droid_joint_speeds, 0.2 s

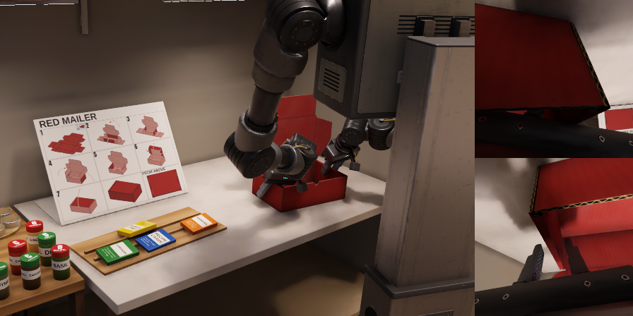R joints 21 16 -48 87 -6 -65 41, 564 -123 71, 56 3 -83, -22 97 -11, 36. L joints 24 7 -70 74 41 -80 36, 514 119 27, 45 30 -84, -22 95 22, 24. Torso joints 925. Base. Camera -1028 741 741, 89 -30 -34, -31 -95 5

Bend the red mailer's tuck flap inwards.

[-0.41, 0.10, 0.60, 0.73, -0.37, 0.12, 0.27, 0.63, -0.01, -0.02, 0.02, -0.04, -0.02, 0.03, 0.00, 0.80, 0.005, 0.000, 0.000, 0.00]
